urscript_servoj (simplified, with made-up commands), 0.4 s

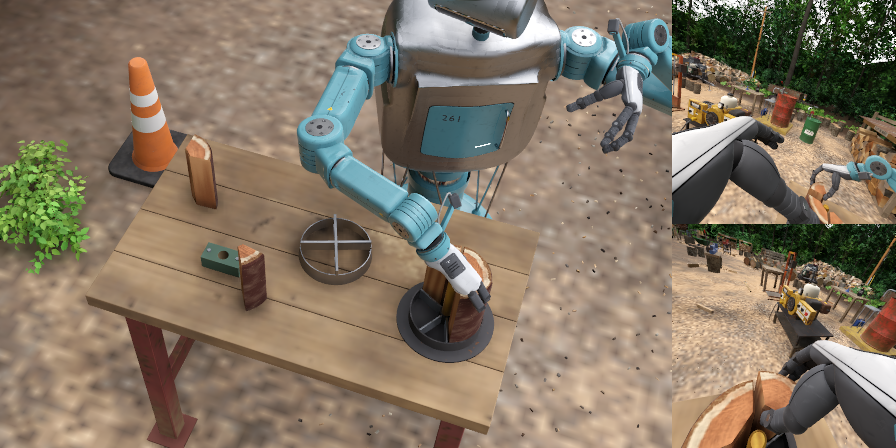R joints 110 30 -85 68 105 -61 18, 661 -89 968, -23 34 -91, 89 45 -5, 48, tips 15 14 124, 22 76 125, 4 77 126. L joints 99 52 -27 133 75 -87 110, 465 138 1208, 31 -82 -49, -95 -29 -11, 96, tips 15 12 123, 21 -106 124, 4 -106 125. Torso joints 178. Base. Camera 1598 -474 2391, -61 7 -79, 8 100 3
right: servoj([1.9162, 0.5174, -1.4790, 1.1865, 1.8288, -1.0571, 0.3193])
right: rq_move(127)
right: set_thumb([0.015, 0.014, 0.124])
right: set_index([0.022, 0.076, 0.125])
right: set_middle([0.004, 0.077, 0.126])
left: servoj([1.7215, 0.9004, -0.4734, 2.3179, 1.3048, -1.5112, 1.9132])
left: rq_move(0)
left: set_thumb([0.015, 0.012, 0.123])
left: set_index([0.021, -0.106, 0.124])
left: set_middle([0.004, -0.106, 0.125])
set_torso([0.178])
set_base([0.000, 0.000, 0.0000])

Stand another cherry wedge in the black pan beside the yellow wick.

right: servoj([1.8785, 0.5238, -1.4816, 1.1995, 1.8103, -1.0269, 0.3144])
right: rq_move(166)
right: set_thumb([0.017, 0.036, 0.120])
right: set_index([0.021, 0.063, 0.122])
right: set_middle([0.005, 0.069, 0.124])
set_base([0.000, 0.000, 0.0001])
